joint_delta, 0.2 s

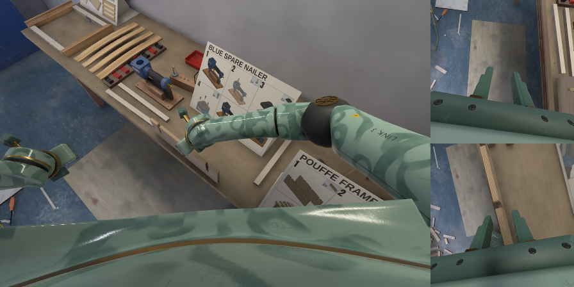R joints 57 3 -106 68 54 -51 -120, 424 55 140, 34 31 -89, 68 -73 1, 36. L joints 66 75 -115 120 35 -73 -44, 340 410 238, 47 33 -82, 58 -82 0, 33. Torso joints 578. Base. Head -4 62. Camera 65 -30 780, 48 -2 -88, -7 -100 -2

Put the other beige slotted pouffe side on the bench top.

R515572536631481374668500 L500500500500501500500500 B500500500
